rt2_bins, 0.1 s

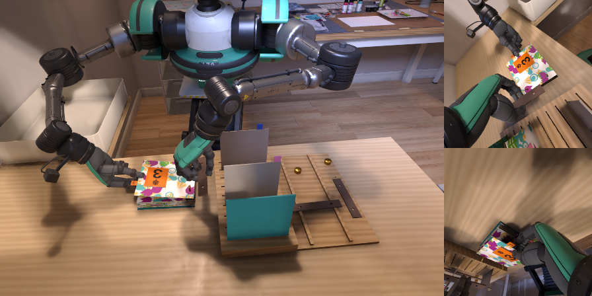R 514 -144 55, -19 95 -23, -5 -25 -97, 0, tips 15 41 124, 24 52 125, 6 53 125, -10 43 56, -22 41 51. L 540 37 110, -4 23 -97, -16 96 23, 17, tips 15 -31 124, 23 -63 125, 7 -63 125, -10 -42 56, -22 -42 51. Base. Camera 990 154 570, -76 -11 -64, -12 99 -3

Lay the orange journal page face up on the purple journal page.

0 128 128 128 120 125 128 254 128 128 128 128 128 128 128 128 128 128 128 128 128 128 128 128 128 128 128 128 128 248 128 128 128 128 128 128 128 128 128 128 128 128 128 128 128 128 128 128
